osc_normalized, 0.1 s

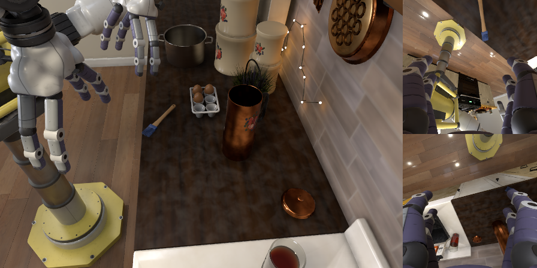R 571 0 1265, 0 0 -100, -41 91 0, 202, tips 29 -117 235, 29 116 235, -29 116 235, -29 -116 235. L 406 349 1218, -5 -38 -92, 97 -25 5, 202, tips 29 117 235, 29 -117 234, -29 -117 234, -29 117 234. Camera 1091 -228 1765, -37 56 -74, 83 55 1

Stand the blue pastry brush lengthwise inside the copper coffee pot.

[0.000, 0.000, 0.000, 0.000, 0.000, 0.000, -1.00, 0.000, 0.000, 0.000, 0.000, 0.000, 0.000, 0.000, 0.000, 0.000, 0.000, 0.000, 0.000, 0.007, 0.005, -0.003, 0.000, 0.000, 0.000, -1.00, 0.000, -0.038, 0.000, 0.000, 0.038, 0.000, 0.000, 0.038, 0.000, 0.000, -0.038, 0.000]
